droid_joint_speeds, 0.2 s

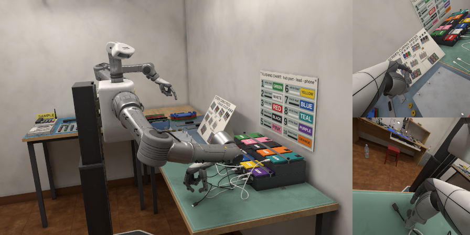R joints 8 82 -26 104 -79 102 55, 311 -456 43, -5 -13 -99, -85 53 -3, 7, tips 17 34 122, 18 68 124, 7 47 80, -11 43 71. L joints 104 130 -98 131 -80 54 -173, 378 406 283, 0 0 -100, -97 23 0, 0, tips 27 -86 102, 31 -119 131, 6 -43 70, -10 -41 63. Torso joints 711. Base. Camera -5 -1508 633, 22 95 -24, 97 -24 -5

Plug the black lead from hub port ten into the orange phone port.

[-0.11, 0.03, 0.06, -0.09, 0.09, -0.12, 0.10, 0.93, 0.000, 0.000, 0.000, 0.000, 0.000, 0.000, 0.000, 0.000, 0.000, 0.000, 0.000, 0.000, 0.00, 0.00, 0.00, 0.00, 0.00, 0.00, 0.00, 1.00, 0.000, 0.000, 0.000, 0.000, 0.000, 0.000, 0.000, 0.000, 0.000, 0.000, 0.000, 0.000, 0.000, 0.000, 0.000, 0.00]
